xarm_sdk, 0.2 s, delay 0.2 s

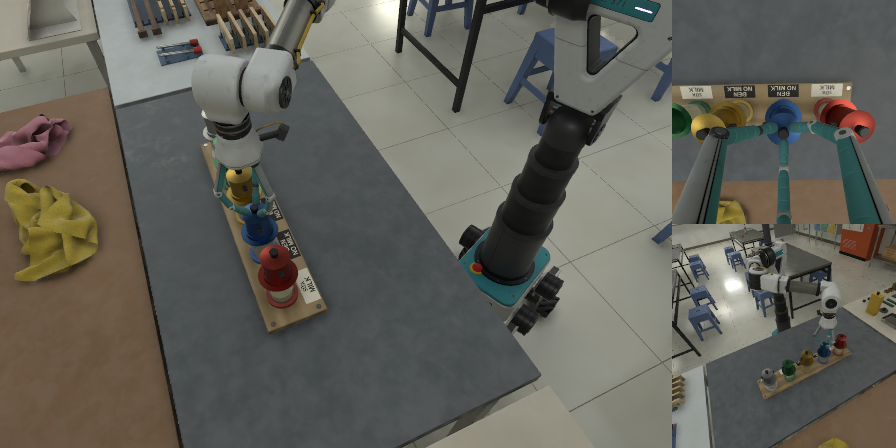R 693 -349 174, 0 0 -100, 81 59 0, 20, tips 0 -18 199, 15 8 199, -13 7 199. Base. Camera 998 184 860, -44 -44 -78, -69 73 -2
arm.set_servo_cartesian([693.3, -348.7, 174.0, -179.9, 0.0, 125.9])
arm.set_gripper_position(97)
arm.move_thumb(0.0, -17.6, 199.2)
arm.move_index(14.7, 7.8, 199.0)
arm.move_middle(-13.2, 7.1, 199.1)
base.move(0.0, 0.0, 0.0)

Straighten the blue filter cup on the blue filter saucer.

arm.set_servo_cartesian([658.5, -341.1, 221.8, -180.0, 0.0, 126.0])
arm.set_gripper_position(345)
arm.move_thumb(0.0, -44.2, 199.3)
arm.move_index(38.3, 21.8, 199.1)
arm.move_middle(-38.0, 21.7, 199.1)
base.move(-0.1, 0.0, 0.0)
